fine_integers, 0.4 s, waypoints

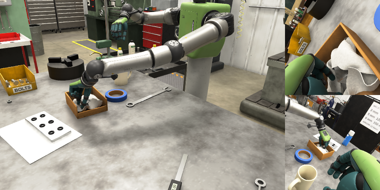R 477 -119 1136, 8 37 -93, 70 64 32, 25, tips 15 27 124, 21 66 125, 4 67 126, -13 67 121, -28 70 110. L 770 250 932, 28 4 -96, -28 96 -4, 15, tips 15 -26 124, 15 -68 125, 6 -44 74, -10 -40 66, -21 -39 59. Camera 799 1168 1398, -30 -85 -43, -94 33 1
47701,-11885,113565,-11677,-27861,-5812,2462,1520,2697,12415,2099,6629,12506,414,6689,12561,-1252,6700,12146,-2758,6952,10961,77037,24971,93188,-4203,28275,-12,1544,1510,-2561,12403,1524,-6818,12490,630,-4393,7432,-975,-4024,6592,-2096,-3911,5922

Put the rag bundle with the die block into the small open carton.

47692,-11887,113568,-11678,-27859,-5815,2456,1517,2704,12415,2101,6625,12507,397,6670,12641,-1250,6691,12132,-2755,6966,10962,77042,24976,92185,-4211,28269,-10,0,1624,-4127,12045,1733,-5416,12133,633,-4396,7013,-975,-4024,6292,-2096,-3911,5622
